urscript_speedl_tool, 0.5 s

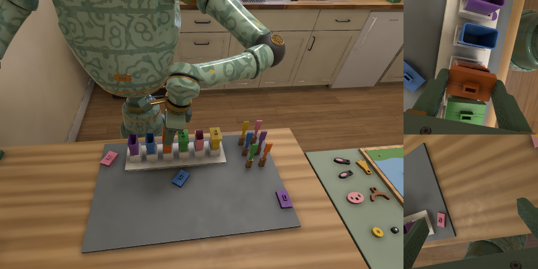R -535 381 416, 38 88 -29, -92 39 -1, 110. L -83 497 483, -26 96 11, -9 -14 99, 53. Base. Camera 626, 3 72 70, 100 -4 0

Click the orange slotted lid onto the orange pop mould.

speedl(in_tool([0.000, 0.000, 0.000, 0.00, 0.00, 0.00]), a=5) # right
rq_move(0) # right
speedl(in_tool([0.006, 0.005, 0.015, 0.01, -0.01, -0.01]), a=5) # left
rq_move(147) # left
set_base([0.000, 0.000, 0.000])
